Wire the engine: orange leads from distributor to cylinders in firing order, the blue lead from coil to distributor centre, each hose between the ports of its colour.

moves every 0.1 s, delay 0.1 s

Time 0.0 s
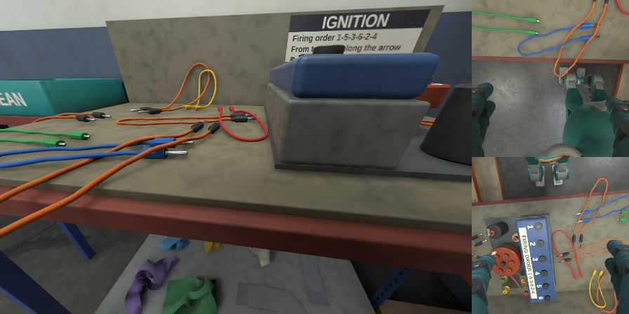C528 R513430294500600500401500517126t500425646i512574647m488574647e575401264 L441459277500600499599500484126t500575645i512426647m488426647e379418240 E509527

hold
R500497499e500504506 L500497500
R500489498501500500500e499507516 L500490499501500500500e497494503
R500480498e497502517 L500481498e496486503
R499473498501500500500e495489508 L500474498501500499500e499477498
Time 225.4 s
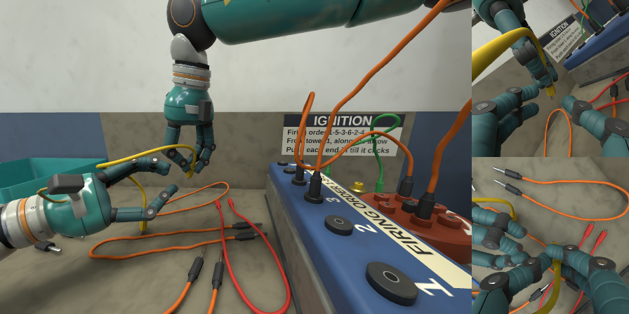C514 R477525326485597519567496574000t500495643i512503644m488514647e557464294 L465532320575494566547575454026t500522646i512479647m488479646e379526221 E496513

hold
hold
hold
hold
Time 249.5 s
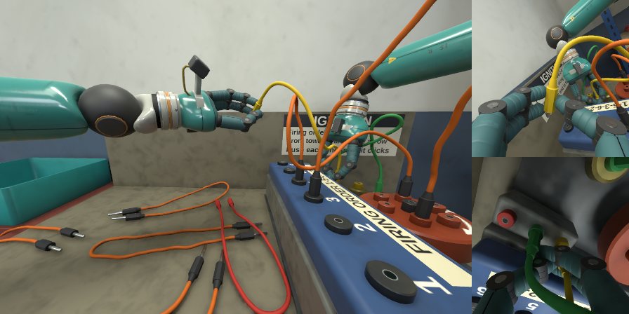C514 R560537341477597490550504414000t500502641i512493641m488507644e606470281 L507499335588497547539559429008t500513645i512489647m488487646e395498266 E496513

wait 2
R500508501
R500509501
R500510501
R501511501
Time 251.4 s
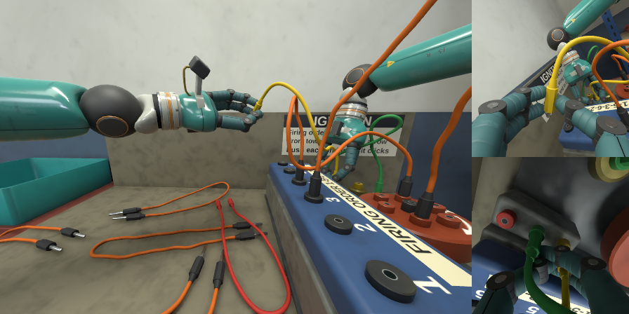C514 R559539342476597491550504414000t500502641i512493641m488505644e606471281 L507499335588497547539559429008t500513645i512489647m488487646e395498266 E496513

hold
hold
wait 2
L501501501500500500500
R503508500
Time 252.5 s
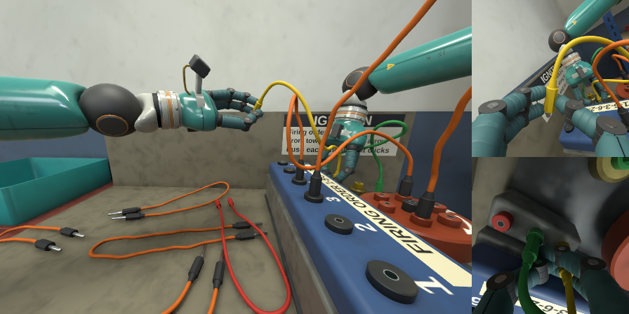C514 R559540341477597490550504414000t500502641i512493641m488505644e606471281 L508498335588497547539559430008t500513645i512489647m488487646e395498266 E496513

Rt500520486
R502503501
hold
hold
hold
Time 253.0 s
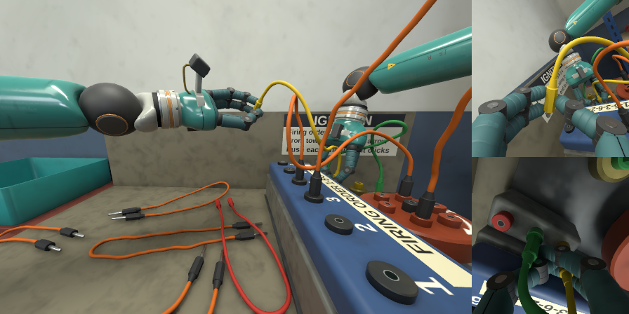C514 R559540341476597491550504414000t500502641i512493641m488505644e606471281 L508498335588497547539559430008t500513645i512489647m488487646e395498266 E496513

hold
L500503500
hold
hold
L501501501
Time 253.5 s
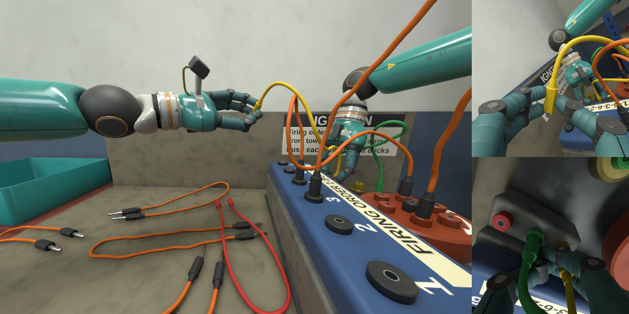C514 R559540341476597491550504414000t500502641i512493641m488505644e606471281 L508499335588497547539559430008t500513645i512489647m488487646e395498266 E496513

hold
R500500500
hold
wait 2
R500500500
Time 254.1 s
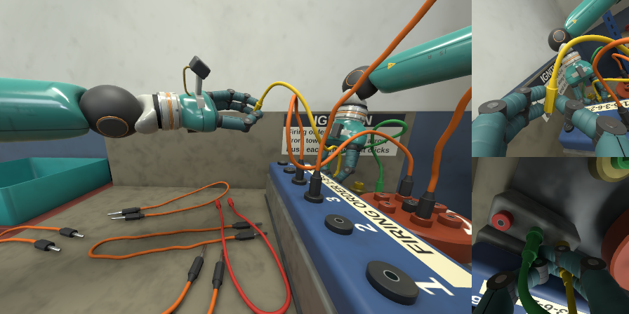C514 R559540341477597491550504414000t500502641i512493641m488505644e606471281 L508499335588497547539559430008t500513645i512489647m488487646e395498266 E496513

L500501500
hold
hold
hold
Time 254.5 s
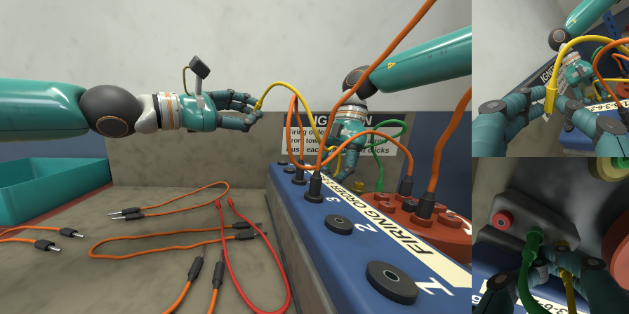C514 R559540341477597491550504414000t500502641i512493641m488505644e606471281 L508499335588497547539559430008t500513645i512489647m488487646e395498265 E496513

Rt500516489i500491494m500485492
Rt500501498i500505501m500496498
Rt500485504i500519505m500507502
Rt500481504i500523505m500511502 Lt500490496i500511496m500508498
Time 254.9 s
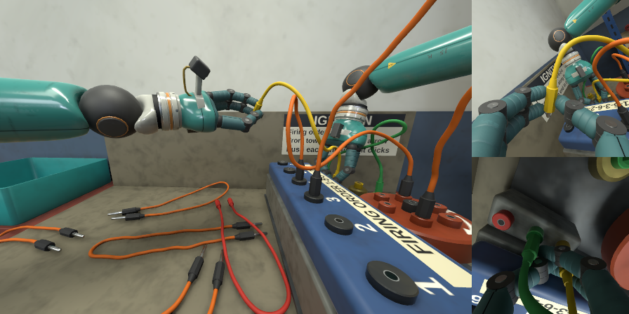C514 R559539341477597491550504414000t500501641i512495641m488506644e606471281 L508499335588497547539559430008t500513645i512489647m488487646e395499265 E496513

Rt500481505i500525506m500511502
Rt500479505i500529507m500510502
Rt500476506i500532508m500510502
Rt500474507i500535508m500510502
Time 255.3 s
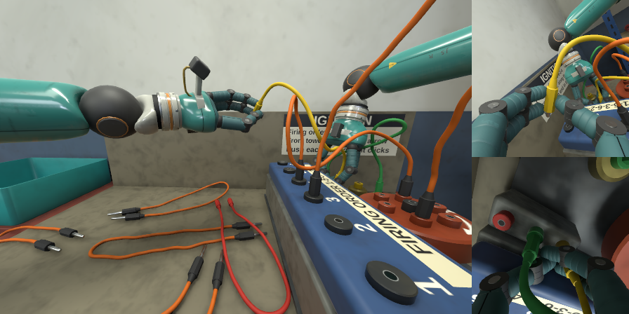C514 R559539341476597491550505413000t500497640i512498640m488513645e606471280 L508499335588497547539559430008t500513645i512489647m488486647e395499266 E496513

Rt500477505i500532506
Rt500479505i500530505m500509503
R498502499t500480504i500530505
R499504498t500480504i500530505m500510503
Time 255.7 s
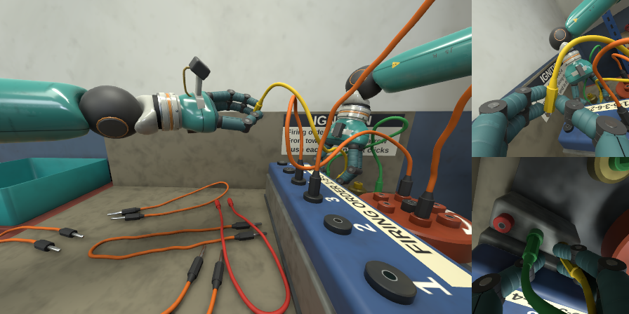C514 R559539341475596492548506413011t500485644i512511644m488515645e607471280 L508499335588497547539559430008t500513645i512489647m488486647e395499266 E496513

R500504497i500530505
R500504497i500530505
R500503496t500484502i500531505m500511503
R501503495i500532505
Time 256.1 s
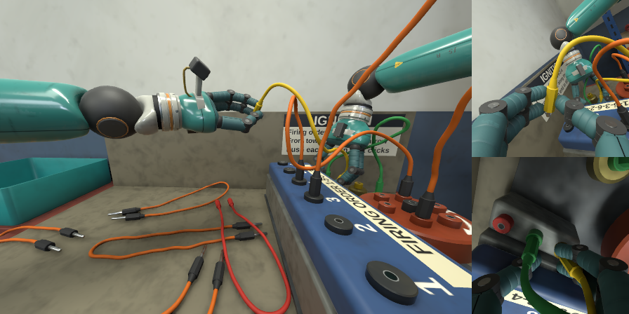C514 R560539341474596493548506412016t500481646i512513645m488514646e608471279 L508499335588497547539559429008t500513645i512489647m488486647e395499266 E496513

R501502494i500533505m500512503
R501502494t500487501i500534505m500513503
R502501493i500535505
Rt500489501i500536506m500515504
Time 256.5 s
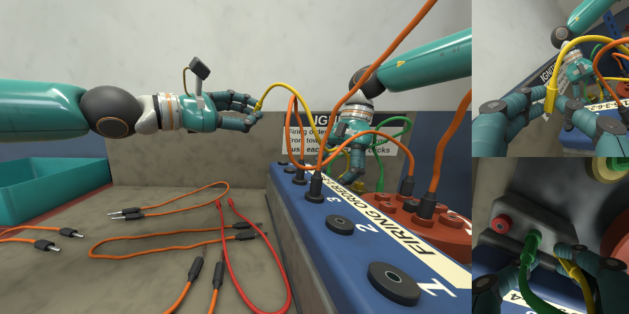C514 R560539340474596493548506412017t500479646i512512644m488513645e609471279 L508499335588497547539559429008t500513645i512489647m488486647e395499265 E496513

R501501493t500499499i500518504m500506501
Rt500517495i500483496m500490497
Rt500531489i500461490m500476491
Rt500537482i500458485m500470487
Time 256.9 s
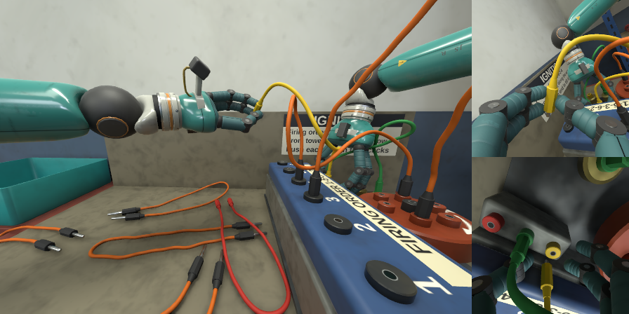C514 R561539339476597491550504413036t500475646i512534649m488521648e609471279 L508499335588497547539559430008t500513645i512489647m488486647e395499266 E496513

R501499501499499501500t500526486i500473488m500479490
R501497501497497503500t500485507i500509504m500512505
R500496501496496504500
R500495501495496505500
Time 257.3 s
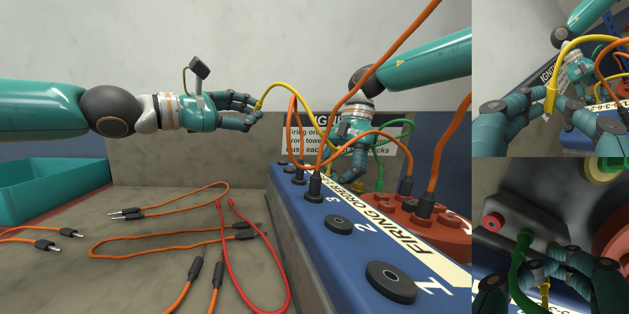C514 R561539339475596488552503415000t500499637i512504641m488504642e608471279 L508499335588497547539559430008t500513645i512489647m488486647e395499266 E496513

R501495501495496505500
R501496500495496505500
R501496500496496505500
R501495501496496504500i500501500
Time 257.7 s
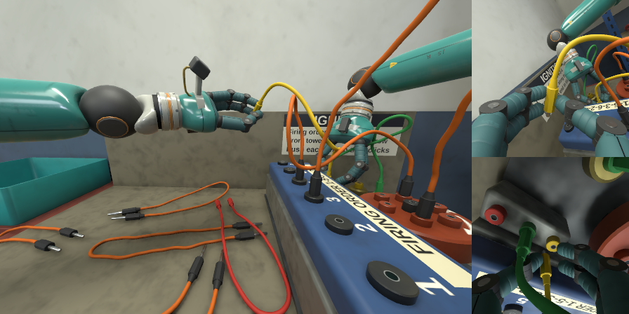C514 R561537339470593480557501418016t500482645i512516646m488516647e605473281 L508499335588497547539559430008t500513645i512489647m488486647e395499265 E496513

R501496501497497503500
Ri500501500
R501500500499500501500
hold
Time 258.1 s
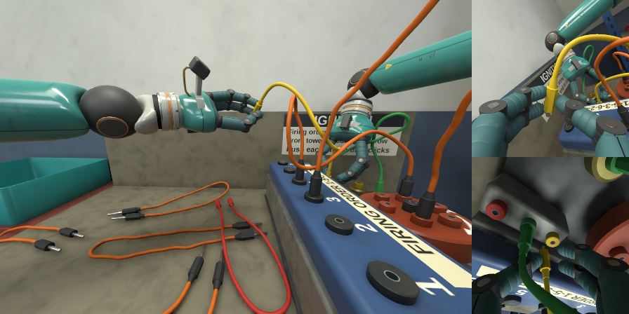C514 R561535339467591475560500420017t500482645i512517647m488517647e603474283 L508499335588497547539559429008t500513645i512489647m488486647e395499265 E496513

hold
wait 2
R500500500 Li500510495m500509496
L500499499
hold
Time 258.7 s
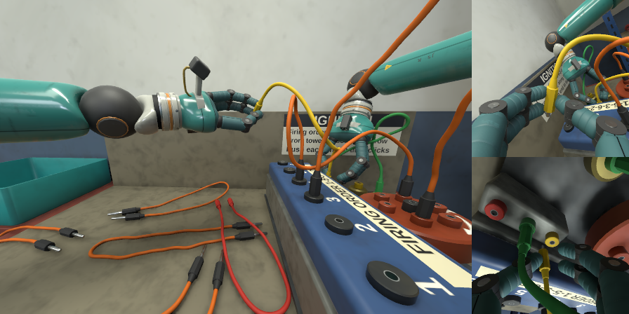C514 R561535339466591474560499420017t500482645i512517647m488517647e602474283 L508499335588497547539559429008t500513645i512489647m488486647e395499265 E496513

L500499500
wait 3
Ri500499500
Rt500497500i500503500m500503500
R501494500t500496500i500505500m500504500
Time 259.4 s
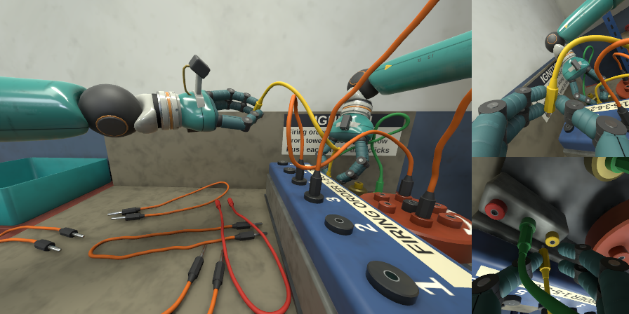C514 R561535339466591474560499420018t500482645i512517647m488517647e602474283 L508499335588497547539559429008t500513645i512489646m488487646e395498265 E496513

R502487500i500506500m500504500
R503479500 L502496500500498501500
R504474500i500503500 L503492500499495502500
R506469501 L506485501498490503500
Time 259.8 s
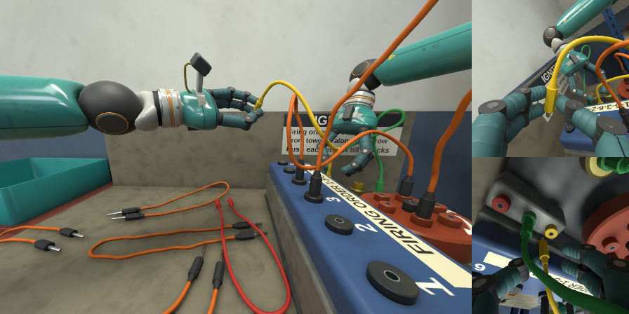C514 R562528339466590474560500420026t500478645i512522647m488521647e603471283 L508498335587498548540559430008t500513645i512489646m488487646e395499265 E496513

R508467503i500499500 L508478503498484503500
R511464505 L510472504498479503500
R514462507500501500500i500498500 L510468506499476501500
R518461509501507500500 L511467506500476499500
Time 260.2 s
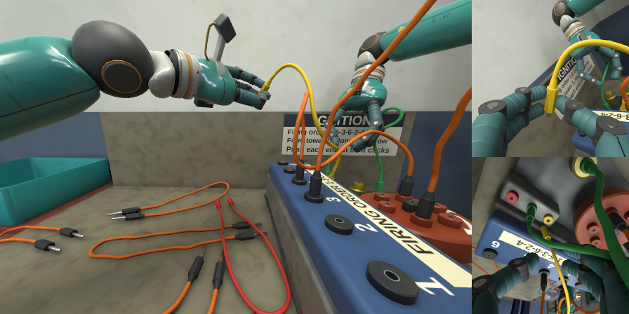C514 R566514340466590474560500420026t500478645i512522647m488521647e602466283 L512488337573504568553560440008t500513645i512489646m488487646e405513266 E496513

R521463510501515499500i500499500 L511469505501477498500
R522468509500521499500 L512470504502478498500
R520475508500524500500 L512473504502480498500e549495513
R516483507500520501500 L511475504502482498500e543488513
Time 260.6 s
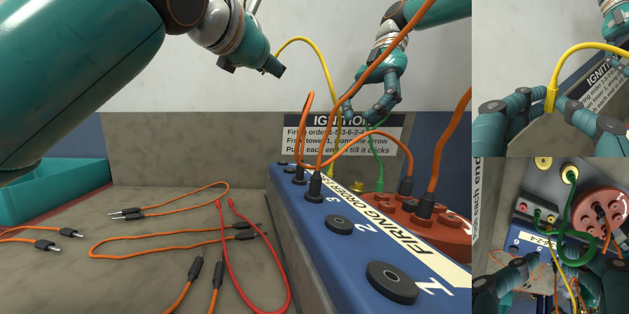C514 R574499345462591484539500408026t500478645i512521647m488521647e602459281 L517475339548501588570559461008t500513645i512489646m488487646e428519271 E496513

R511489505500514501500 L510477504501484499500i500509497
R505495503499507501500 L509479504500485500500
L508479504500486500500
R500500500500500500500 L508481503501489499500
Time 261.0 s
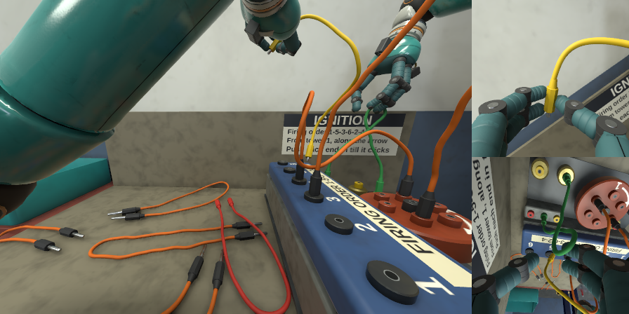C514 R578494347458590490522500402026t500478645i512521647m488521647e605457279 L520465341526499597578559479008t500513645i512489647m488487646e446513276 E496513

L506481503502492499500
L505482502501494500500
L503482502501496500500
L503483502e507484504
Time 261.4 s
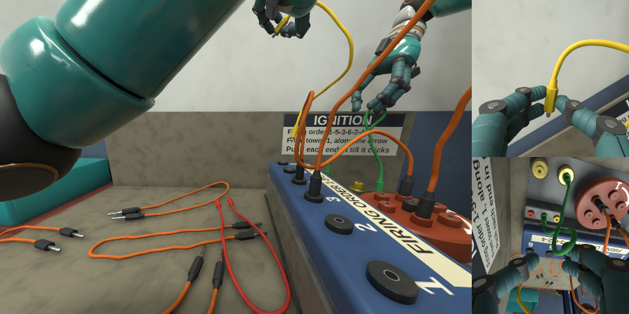C514 R578495347458590491522500402026t500478645i512521647m488521647e605457279 L523457343515497599580559490008t500513645i512489647m488487646e456506278 E496513

L502484502500499500500e504485504
L501484501e504486504
L502484501
L502485501
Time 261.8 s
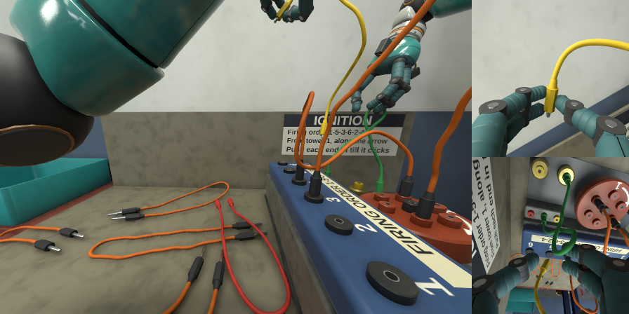C514 R578495347458590490522500402026t500478645i512521647m488521647e605457279 L523450343513497599580559491008t500513645i512489647m488487646e458500280 E496513

L501486501
L501491500
hold
hold
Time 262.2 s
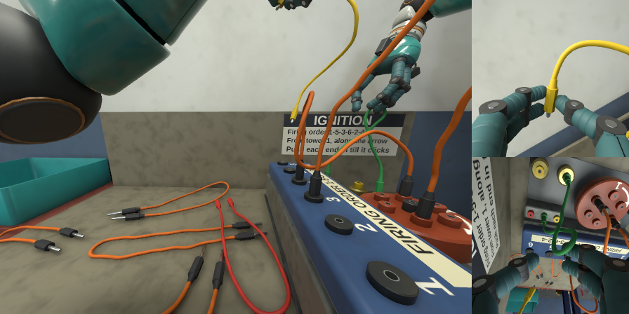C514 R578495347458590491522500402026t500478645i512521647m488521647e605457279 L524445344513497599580559491008t500513645i512489647m488487646e460496281 E496513

hold
hold
hold
hold
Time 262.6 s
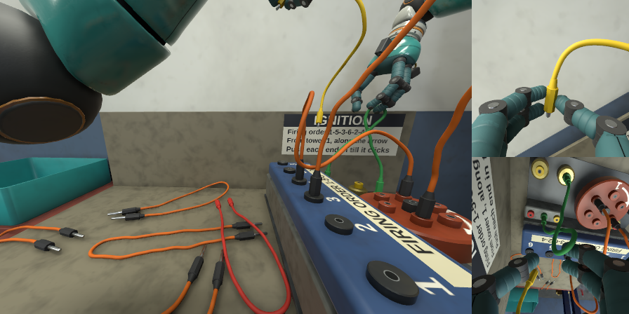C514 R578495347458590491522500402026t500478645i512521647m488521647e605457279 L524445344513497599580559491008t500513645i512489647m488487646e460496281 E496513

hold
hold
hold
hold
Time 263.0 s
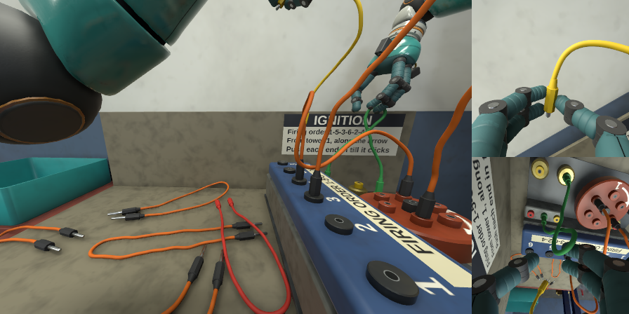C514 R578495347458590491522500402026t500478645i512521647m488521647e605457279 L524445344513497599580559491008t500513645i512489647m488487646e460496281 E496513

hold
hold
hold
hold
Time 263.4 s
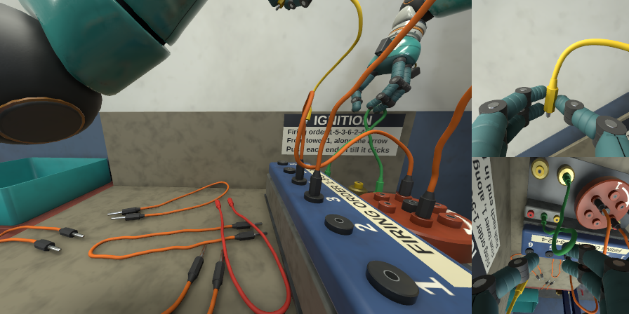C514 R578495347458590491522500402026t500478645i512521647m488521647e605457279 L524445344513497599580559491008t500513645i512489647m488487646e460496281 E496513

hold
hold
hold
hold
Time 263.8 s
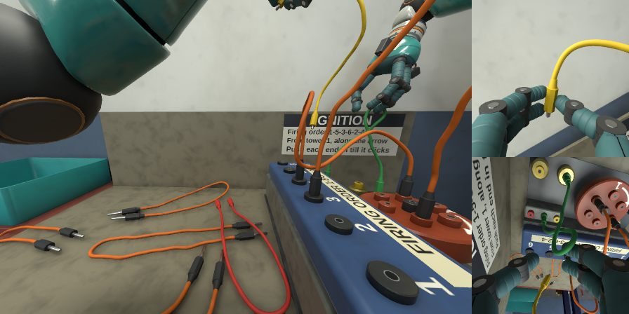C514 R578495347458590491522500402026t500478645i512521647m488521647e605457279 L524445344513497599580559491008t500513645i512489647m488487646e460496281 E496513

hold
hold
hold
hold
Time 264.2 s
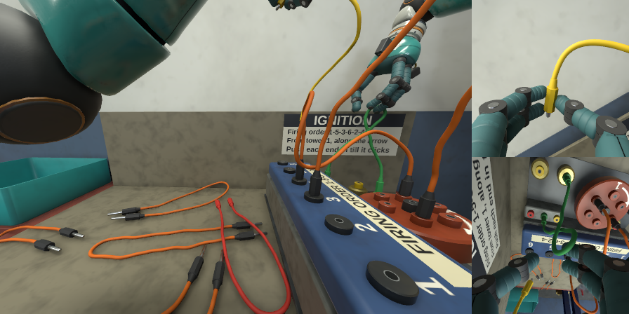C514 R578495347458590491522500402026t500478645i512521647m488521647e605457279 L524445344513497599580559491008t500513645i512489647m488487646e460496281 E496513

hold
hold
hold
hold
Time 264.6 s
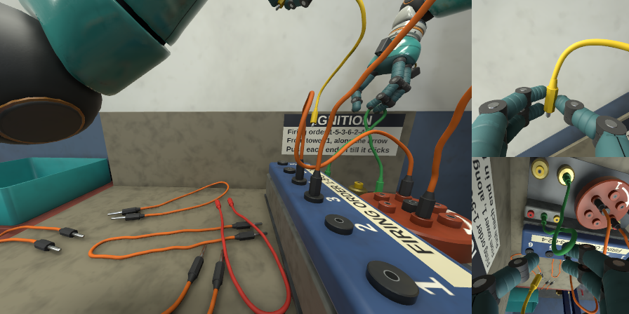C514 R578495347458590491522500402026t500478645i512521647m488521647e605457279 L524445344513497599580559491008t500513645i512489647m488487646e460496281 E496513

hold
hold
Ri500499500
hold
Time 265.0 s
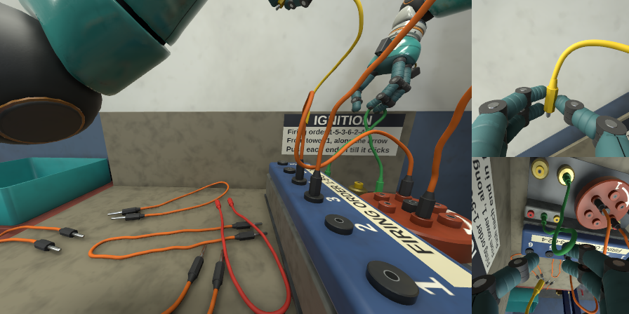C514 R578495347458590491522500402026t500478645i512521647m488521647e605457279 L524445344513497599580559491008t500513645i512489647m488487646e460496281 E496513

hold
hold
hold
hold
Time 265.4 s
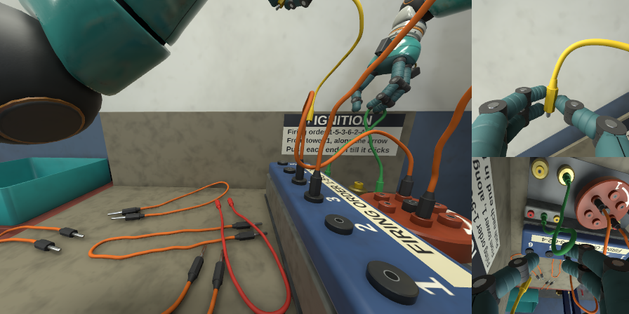C514 R578495347458590491522500402025t500478645i512520647m488521647e605457279 L524445344513497599580559491008t500513645i512489647m488487646e460496281 E496513

hold
hold
hold
Ri500501500
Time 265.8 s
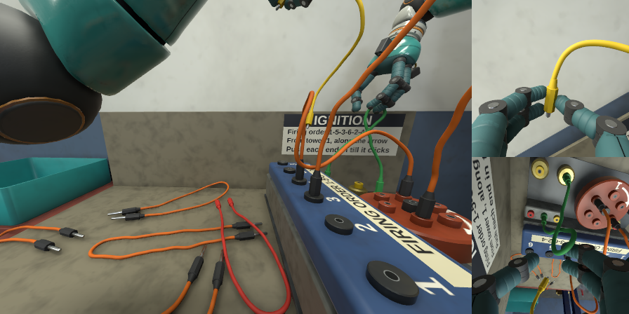C514 R578495347458590491522500402025t500478645i512520647m488521647e605457279 L524445344513497599580559491008t500513645i512489647m488487646e460496281 E496513

hold
hold
hold
hold
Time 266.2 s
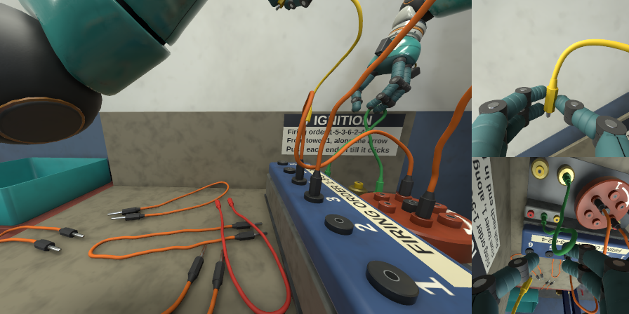C514 R578495347458590491522500402026t500478645i512521647m488521647e605457279 L524445344513497599580559491008t500513645i512489647m488487646e460496281 E496513

hold
hold
hold
hold
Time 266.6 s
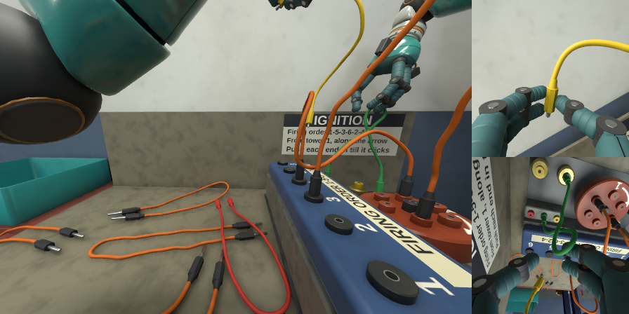C514 R578495347458590491522500402026t500478645i512521647m488521647e605457279 L524445344513497599580559491008t500513645i512489647m488487646e460496281 E496513

Ri500499499
hold
hold
hold
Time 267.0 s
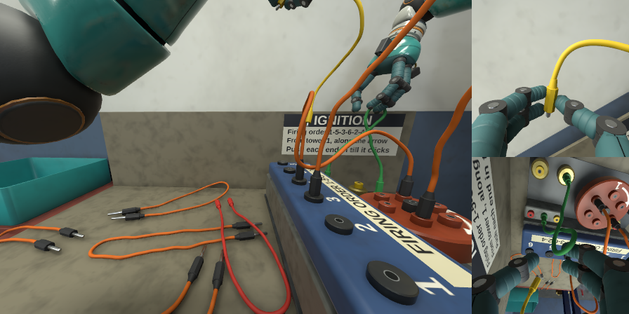C514 R578495347458590491522500402025t500478645i512521646m488521647e605457279 L524445344513497599580559491008t500513645i512489647m488487646e460496281 E496513

hold
hold
Ri500500501
hold
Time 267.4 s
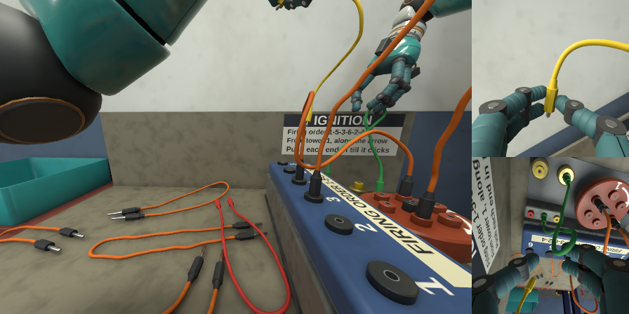C514 R578495347458590491522500402025t500478645i512521646m488521647e605457279 L524445344513497599580559491008t500513645i512489647m488487646e460496281 E496513

hold
hold
hold
hold
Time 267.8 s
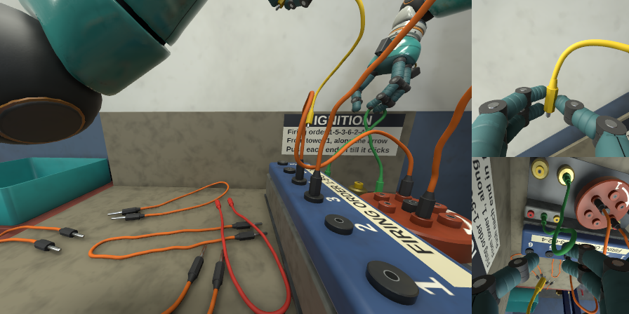C514 R578495347458590491522500402026t500478645i512521647m488521647e605457279 L524445344513497599580559491008t500513645i512489647m488487646e460496281 E496513

hold
hold
Ri500500499
hold
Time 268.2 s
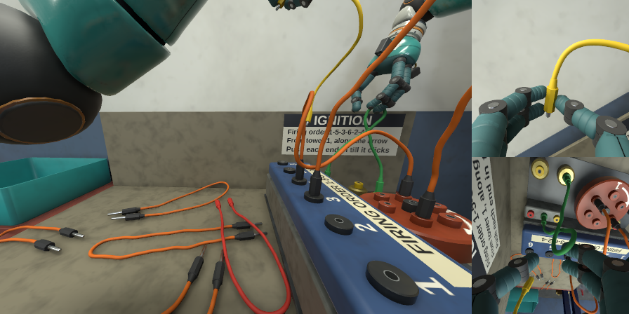C514 R578495347458590491522500402025t500478645i512521647m488521647e605457279 L524445344513497599580559491008t500513645i512489647m488487646e460496281 E496513

hold
hold
hold
hold
